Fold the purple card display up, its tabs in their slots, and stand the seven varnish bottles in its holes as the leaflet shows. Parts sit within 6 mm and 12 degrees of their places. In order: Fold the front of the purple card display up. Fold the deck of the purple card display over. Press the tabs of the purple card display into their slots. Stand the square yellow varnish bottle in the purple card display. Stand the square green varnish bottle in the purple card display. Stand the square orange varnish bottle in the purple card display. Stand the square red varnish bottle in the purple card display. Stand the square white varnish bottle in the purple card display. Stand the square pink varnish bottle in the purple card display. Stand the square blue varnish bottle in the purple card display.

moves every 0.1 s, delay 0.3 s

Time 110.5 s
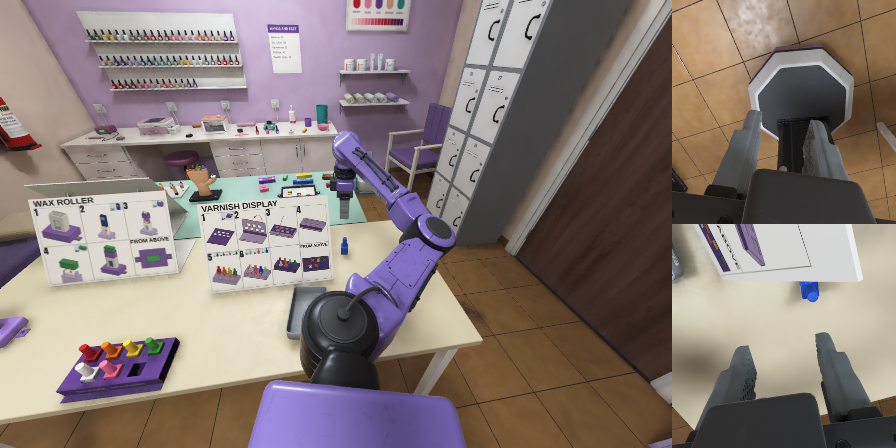C537 R507613417500600499504501600050e549583347 L429632225500600500535500594036e435536152 E415537

R499563504e498533493
R498555501e499528492
R498543500e498521495
R498526499
R499513499501501500500
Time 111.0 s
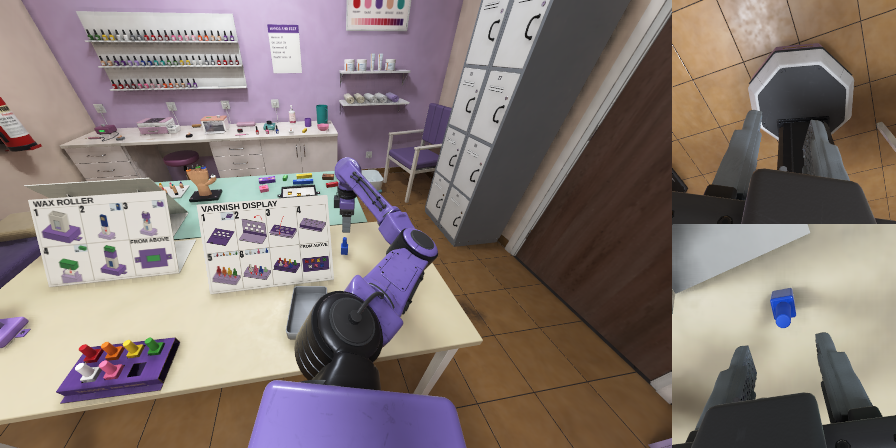C537 R509636424500600499505501600050e543595349 L429632225500600500535500594036e435536152 E415537

hold
hold
hold
hold
R500509500
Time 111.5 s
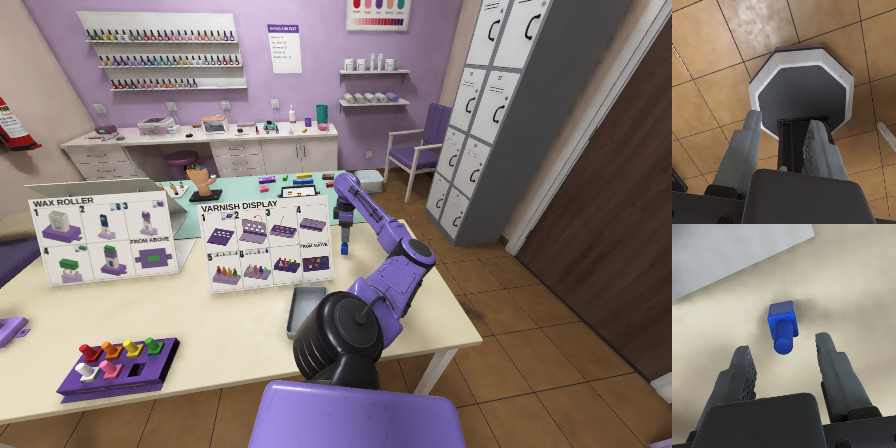C537 R509645424500600500506500600050e543600348 L429632225500600500535500594036e435536152 E415537

R500518500500501500500
R500527499
R500530500500502500500
R500528500e497512497
R500522500
R500513499
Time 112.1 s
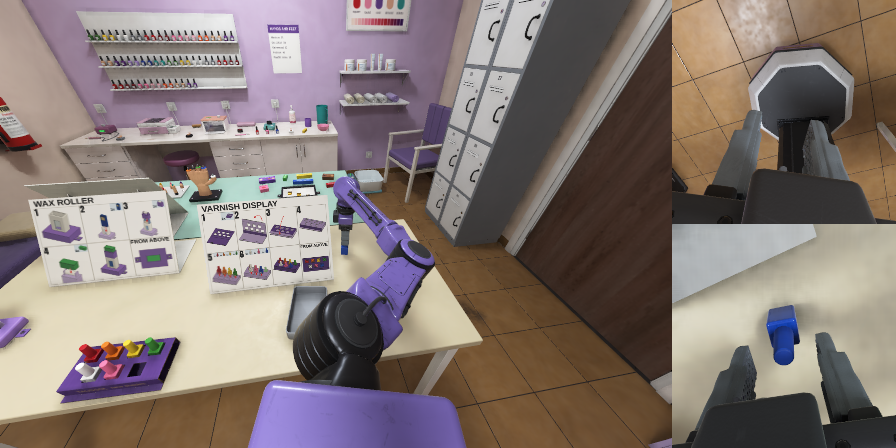C537 R509650424500600500507500600050e543602348 L429632225500600500535500594036e435536152 E415537

hold
hold
hold
R500500500500500500468
hold
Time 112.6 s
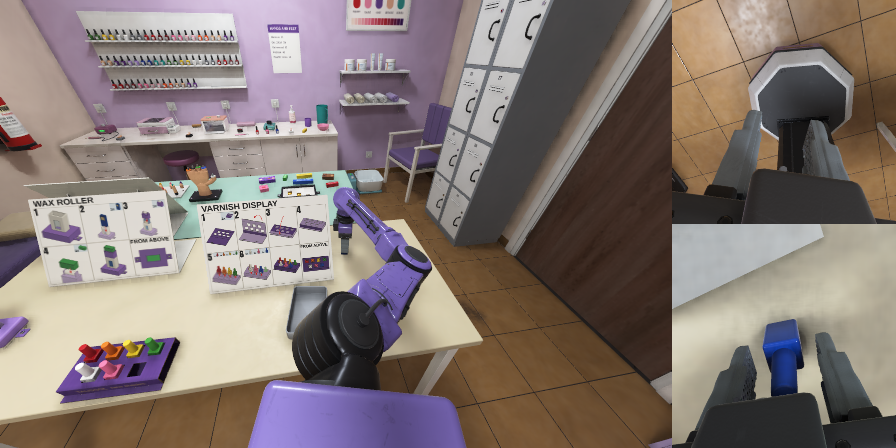C537 R509659424500600500508500600050e542605347 L429632225500600500535500594036e435536152 E415537

hold
hold
R500497500
R500486500
R500472500500501500500
